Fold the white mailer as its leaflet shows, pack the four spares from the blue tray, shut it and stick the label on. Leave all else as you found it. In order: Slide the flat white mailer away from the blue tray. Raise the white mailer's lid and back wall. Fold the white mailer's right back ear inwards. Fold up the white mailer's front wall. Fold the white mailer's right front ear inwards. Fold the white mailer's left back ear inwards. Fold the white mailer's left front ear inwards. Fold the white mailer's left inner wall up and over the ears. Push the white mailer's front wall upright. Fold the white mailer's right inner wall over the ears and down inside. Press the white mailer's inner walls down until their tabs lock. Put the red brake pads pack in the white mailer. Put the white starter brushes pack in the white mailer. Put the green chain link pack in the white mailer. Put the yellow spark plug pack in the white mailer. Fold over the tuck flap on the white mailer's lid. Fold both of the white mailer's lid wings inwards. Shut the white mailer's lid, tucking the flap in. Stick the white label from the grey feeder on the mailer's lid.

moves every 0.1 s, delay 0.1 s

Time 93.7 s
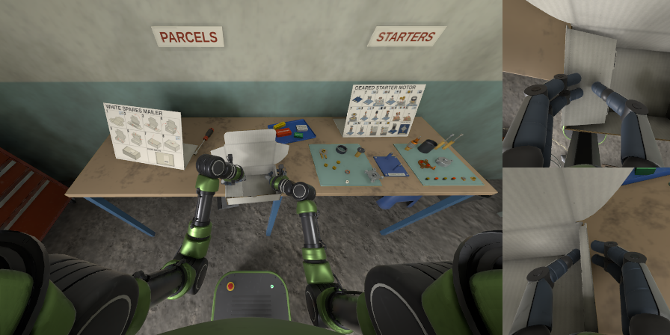C553 R523678375495556583600500506013t500485645i512515646m488514646e548661245 L472666355488594532599509511017t500519645i512482646m488487644e443659265 E500553

Rt500505498i500496499m500497499 L497499498501497510500t500505501i500495501m500483504
Rt500507498i500495499m500496499 L497501498501498506500t500509500i500491500m500478502
Rt500506498i500496499 L497501498501499504500t500506500i500496500m500485501
L498501498502499503500t500511500i500492500m500488500
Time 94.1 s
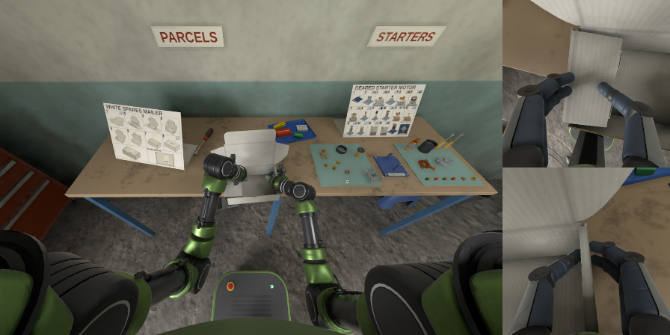C553 R523678375495556583600500506006t500488644i512512645m488512645e548661245 L471665355477592533597520514039t500527645i512473647m488468647e445658266 E500553

Rt500503499 L499501498503499503500t500510501i500495500m500500499
Ri500498500m500498500 L499502498t500514501i500492500m500500499
Rt500502500i500499500m500499500 L498502498t500512500i500494500m500501500
Rt500501500 L498503498501500501500t500515499i500492500m500496500
